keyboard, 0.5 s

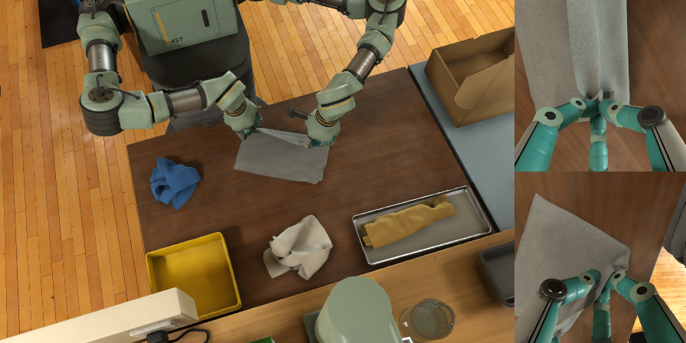R -104 1074 629, 14 98 13, 21 -16 96, 0, tips 0 -7 148, 4 6 148, -6 6 148. L 83 1086 588, -16 98 8, -20 -12 97, 2, tips 0 7 145, 6 -7 145, -7 -7 146. Base. Camera 1953, -7 91 42, 100 7 0

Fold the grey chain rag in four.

R> a8 f12 s23 i3 q2 z33 L> a5 f8 s18 i3 q9 l2 x2
